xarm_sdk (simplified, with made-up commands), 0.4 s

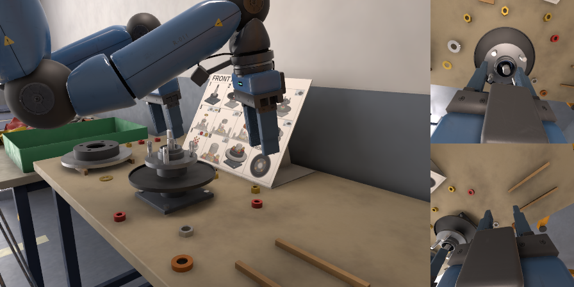R 464 -396 188, 14 -6 -99, -42 -91 -1, 47. L 455 -108 166, 20 0 -98, 0 -100 0, 62. Base. Camera 41 -773 341, 62 74 -26, 76 -65 -2
right.set_servo_cartesian([464.3, -396.2, 187.7, -179.6, -9.0, -24.6])
right.set_gripper_position(421)
left.set_servo_cartesian([455.2, -108.5, 165.9, -179.8, -11.7, 0.2])
left.set_gripper_position(564)
base.move(0.0, 0.0, 0.0)

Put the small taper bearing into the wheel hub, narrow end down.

right.set_servo_cartesian([464.3, -395.6, 188.1, -179.7, -9.0, -24.6])
right.set_gripper_position(426)
left.set_servo_cartesian([458.4, -19.8, 172.0, -179.5, -7.3, 0.1])
left.set_gripper_position(560)
base.move(-0.1, -0.1, 0.0)
